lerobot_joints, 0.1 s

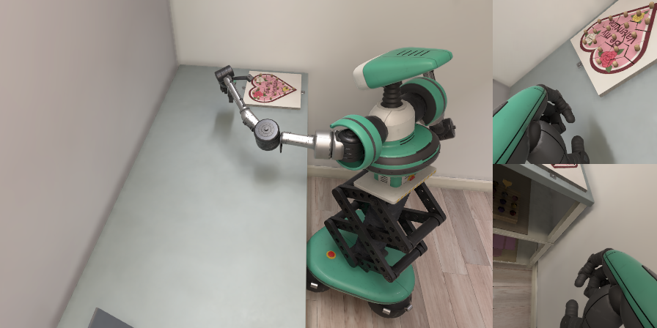R joints -3 36 59 140 74 -106 -10, 341 -402 884, 1 -1 -100, 97 25 0, 10, tips 18 29 107, 18 65 108, 6 43 74, -10 40 66, -21 39 59. L joints 98 43 -61 59 91 -75 -30, 701 280 925, 0 -1 -100, -74 67 -1, 10, tips 18 -29 106, 18 -65 108, 7 -44 74, -9 -40 66, -21 -39 60. Torso joints 140. Base. Camera -474 1128 1942, 56 -44 -70, -62 -79 0
{"right_j1.pos": -2.8, "right_j2.pos": 35.7, "right_j3.pos": 58.8, "right_j4.pos": 139.5, "right_j5.pos": 73.7, "right_j6.pos": -105.5, "right_j7.pos": -10.1, "right_grip.pos": 10, "right_thumb_x.pos": 18.0, "right_thumb_y.pos": 29.2, "right_thumb_z.pos": 106.5, "right_index_x.pos": 17.8, "right_index_y.pos": 64.6, "right_index_z.pos": 107.6, "right_middle_x.pos": 6.5, "right_middle_y.pos": 43.4, "right_middle_z.pos": 74.0, "right_ring_x.pos": -9.8, "right_ring_y.pos": 40.1, "right_ring_z.pos": 65.8, "right_little_x.pos": -21.2, "right_little_y.pos": 39.3, "right_little_z.pos": 59.3, "left_j1.pos": 98.4, "left_j2.pos": 42.9, "left_j3.pos": -61.4, "left_j4.pos": 58.8, "left_j5.pos": 91.4, "left_j6.pos": -74.6, "left_j7.pos": -29.9, "left_grip.pos": 10, "left_thumb_x.pos": 17.8, "left_thumb_y.pos": -29.2, "left_thumb_z.pos": 106.4, "left_index_x.pos": 17.7, "left_index_y.pos": -64.9, "left_index_z.pos": 107.6, "left_middle_x.pos": 6.5, "left_middle_y.pos": -43.6, "left_middle_z.pos": 74.0, "left_ring_x.pos": -9.5, "left_ring_y.pos": -40.2, "left_ring_z.pos": 65.9, "left_little_x.pos": -20.9, "left_little_y.pos": -38.7, "left_little_z.pos": 59.9, "t1.pos": 140.0, "forward.pos": 0.0, "left.pos": 0.0, "turn_left.pos": 0.0}

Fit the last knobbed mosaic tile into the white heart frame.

{"done": true}
